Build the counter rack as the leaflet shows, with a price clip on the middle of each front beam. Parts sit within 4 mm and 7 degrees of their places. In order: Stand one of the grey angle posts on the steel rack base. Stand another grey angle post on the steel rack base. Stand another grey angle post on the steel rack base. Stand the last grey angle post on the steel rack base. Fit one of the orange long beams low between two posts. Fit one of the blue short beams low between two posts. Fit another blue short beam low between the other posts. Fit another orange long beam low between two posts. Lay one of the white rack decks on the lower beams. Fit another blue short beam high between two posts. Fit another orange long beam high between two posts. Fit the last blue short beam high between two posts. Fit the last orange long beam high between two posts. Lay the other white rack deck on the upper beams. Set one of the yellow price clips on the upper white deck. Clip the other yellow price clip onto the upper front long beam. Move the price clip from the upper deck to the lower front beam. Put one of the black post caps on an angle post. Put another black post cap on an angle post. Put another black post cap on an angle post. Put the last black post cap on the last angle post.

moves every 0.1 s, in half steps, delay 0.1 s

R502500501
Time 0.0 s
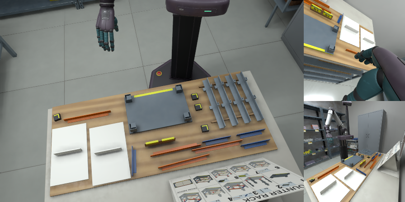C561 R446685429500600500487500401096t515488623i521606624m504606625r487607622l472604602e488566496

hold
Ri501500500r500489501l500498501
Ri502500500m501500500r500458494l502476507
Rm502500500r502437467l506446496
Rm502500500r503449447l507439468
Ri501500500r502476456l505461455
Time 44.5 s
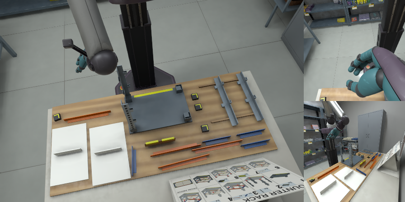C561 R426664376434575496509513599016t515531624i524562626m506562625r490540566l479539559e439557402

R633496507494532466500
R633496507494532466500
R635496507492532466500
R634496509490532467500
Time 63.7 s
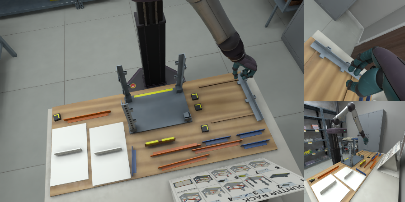C561 R586708390498596472599506516017t515531625i524562625m506562625r490540566l478539560e513581392

R546558509453496489500e566576503
R546558509454496487500
R546560509454496487500
R546558509454496487500
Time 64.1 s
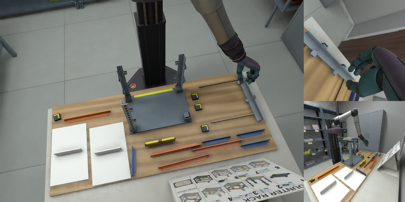C561 R593717390505587450599504517017t515531625i524562625m506562625r490540566l478539560e522591392

R546560507454496487500
R546560507454494487500
R540554505458496488500e556600536
R534546505463496490500e542586533
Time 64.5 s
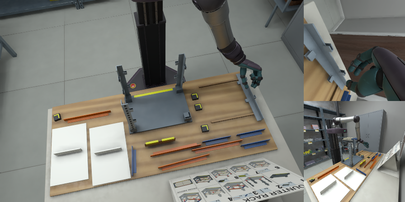C561 R602727390513569429598501519017t515531625i524562625m506562625r490540566l478539560e534608396

R520528504477498492500
R509514503489498496500
hold
hold
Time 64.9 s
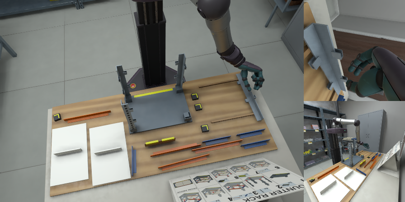C561 R606731390516559421598500520017t515531625i524562625m506562625r490540566l478539560e539619401

R497498501
hold
hold
hold
R496496501
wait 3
R499520502
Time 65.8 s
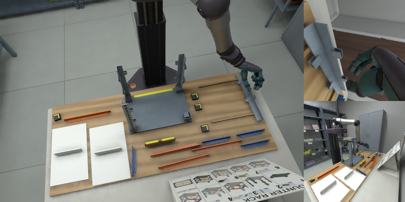C561 R606731390516559421598500520017t515531625i524562625m506562625r490540566l478539560e539619400

R501542503
R501556503
R499550502
R497532501
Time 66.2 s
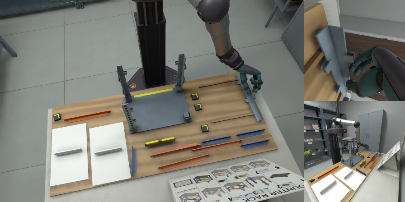C561 R607738390516559421598500520017t515531625i524562625m506562625r490540566l478539560e540624402

hold
hold
hold
Rt500506500i500495500m500495500
hold
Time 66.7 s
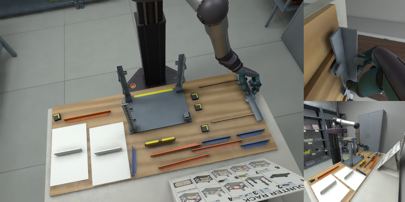C561 R607741390516559421598500520016t515531625i524562625m506562625r490540566l478539560e541628403

Ri500495500m500495500
Rt500505500i500495500m500495500
Rt500505500i500495500m500495500
Rt500505500i500495500m500495500
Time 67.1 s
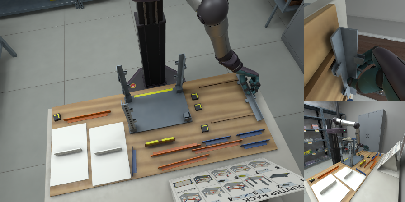C561 R607741390516559421598500520003t515538625i524556626m506556626r490540566l478539560e541628403

R497496501t500502499i499499499m500499499
R497478501t501506498i499498499m500498498r500500499l501500499
R497458501t501509496i498497498m500497497r500500497l501500497
R499444502t500508497e494454485
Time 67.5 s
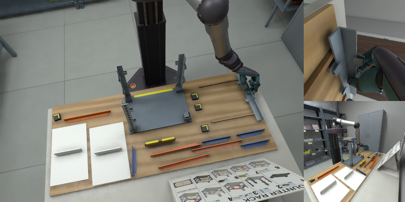C561 R607739390516559421598500520000t516539625i524555625m506554625r490540565l479539559e541627403

R499444502i499495499m500496499r500500497l501500497
R497460501r500500497l501501497
Ri499495498
R497494501r500500497l500500498
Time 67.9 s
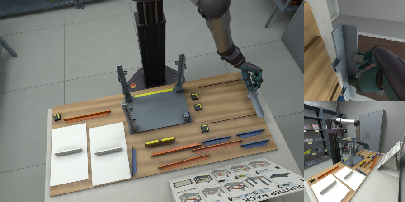C561 R606731390516559421598500520000t515540624i524554626m506553625r490540561l479540555e540619401

Ri499496498r500501497l500500498
hold
R496494501
R483472494509508499500r500501498l500501499
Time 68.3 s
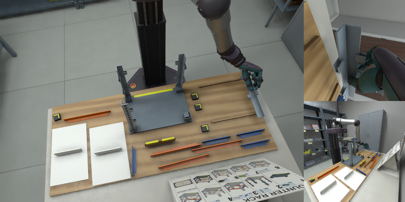C561 R607731390516559421598500520000t515540624i524554625m506553625r490541558l479540553e540619401

R467448485518518497500
R453426476527526496500
R444416473531530496500
R440410471533532496500e424404462
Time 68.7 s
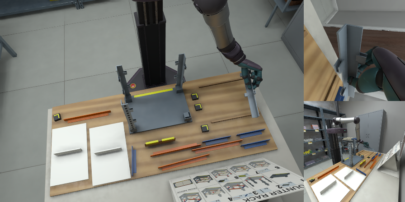C561 R600721387508569428600496507000t515540624i524554625m506553625r490542557l479541552e533607395

R440410471535532497500
R441410470535532497500
R441410470535532495500
R441414470534532494500
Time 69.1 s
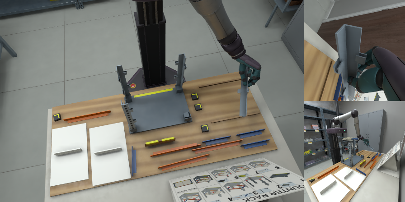C561 R590708383498581441599495489000t515540624i524554625m506553625r490542557l479541552e522594391

R438422471534532494500
R438434471532532494500e424424506
R439448469532532492500
R439464469531532489500
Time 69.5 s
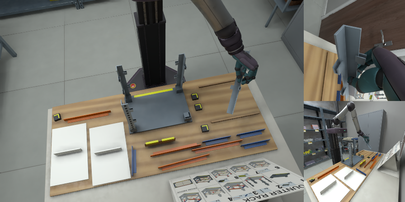C561 R580696378492591460595495469000t515540624i524554625m506553625r490542557l479541552e509578392

R437478468532532487500
R436488470530532485500
R435492468529532482500
R434496470528532480500
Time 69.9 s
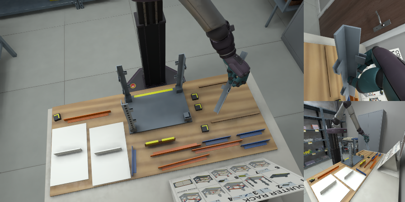C561 R569692373493598479587495451000t515540624i524554625m506553625r490542557l479541552e495572392

R434498470526532479500
R434498471525532477500e394528500
R434498471525532477500e393532504
R434498471523532476500
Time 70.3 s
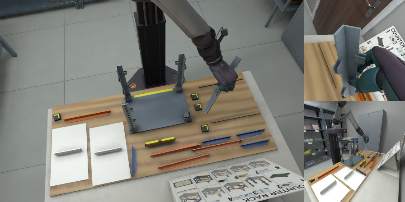C561 R558692368504600496575494434000t515540624i524554625m506553625r490542557l479541552e479574392

R434498471522532473500t499508498i500497499r499501500l500501499
R434500471520532473500
R434498471520532473500
R433498473518532472500
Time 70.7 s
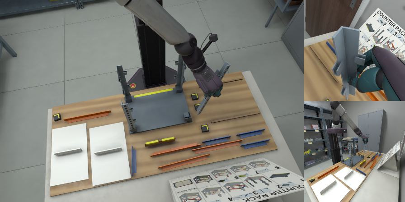C561 R546692363522597508557494418000t515540625i524554625m506554626r490542557l478542551e455583395

R433500473516532470500
R432502475515534469500
R435500474515532469500
R436500476512530470500
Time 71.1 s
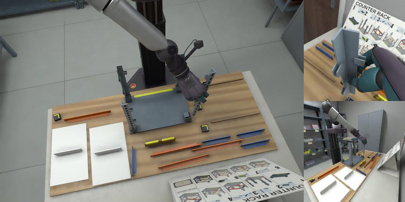C561 R535692358541591510539493408000t515540625i524554625m506554626r490543557l478542551e437594403

R444504479511528472500
R458522486507522479500
R475538492504514487500
R488536498
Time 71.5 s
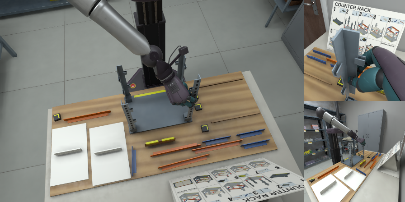C561 R528694355554584509525494403000t515540625i524554625m506554626r490543557l478542551e428603410

hold
hold
hold
hold
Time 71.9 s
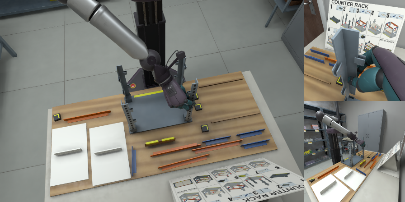C561 R527698355555583508524494403000t515540625i524554625m506554626r490543557l478542551e426609412

hold
R501498503
R504498501t501508497
hold
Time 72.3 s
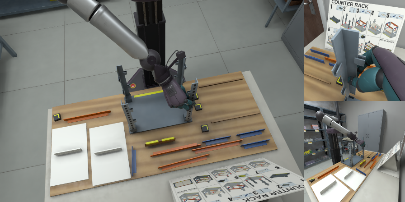C561 R527698355555583508524494403000t515540625i524554625m506554626r490543557l478542551e426609412

hold
hold
R499500504507502498500
R497502503513504498500
